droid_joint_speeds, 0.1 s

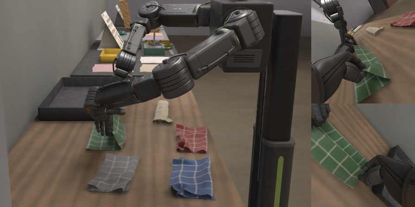R joints 92 30 -124 103 60 -51 83, 487 -97 67, -29 -1 -96, 95 10 -29, 0, tips 14 36 103, 18 47 105, 4 39 105, -10 38 102, -23 40 92. L joints 63 40 -89 77 124 -52 -78, 498 110 53, -7 -18 -98, 3 98 -18, 0, tips 13 -39 101, 18 -47 105, 3 -47 104, -11 -43 102, -24 -45 92. Torso joints 830. Base. Camera 380 1544 570, -3 -96 -27, -100 3 1

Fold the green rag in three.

[-0.18, -0.23, 0.11, -0.78, 0.94, 0.00, -0.97, 1.00, 0.000, 0.000, 0.000, 0.000, 0.000, 0.000, 0.000, 0.000, 0.000, 0.000, 0.000, 0.000, 0.000, 0.000, 0.000, 0.08, -0.30, -0.08, -0.50, 0.04, -0.15, -0.11, 1.00, 0.000, 0.000, 0.000, 0.000, 0.000, 0.000, 0.000, 0.000, 0.000, 0.000, 0.000, 0.000, 0.000, 0.000, 0.000, -0.003, 0.000, 0.000, 0.00]
